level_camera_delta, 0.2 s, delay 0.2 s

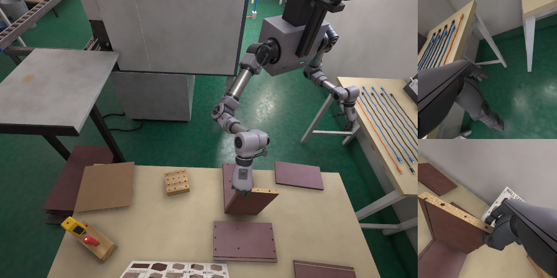R 167 812 360, 0 100 0, -5 0 -100, 3, tips 14 35 124, 22 61 125, 5 45 63, -12 43 56, -28 40 51. L 914 1028 947, -11 98 18, -53 -21 82, 96, tips 15 12 123, 26 -104 125, 5 -106 125, -16 -106 122, -40 -102 103. Base. Camera 1855, 3 79 61, 100 -3 0

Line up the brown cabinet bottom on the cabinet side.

R576480497500499500497t505526489i498473487r500500500l500501500 L500500500500500500500t500500500i500498499m500500500r500500500l500500500 B500500500
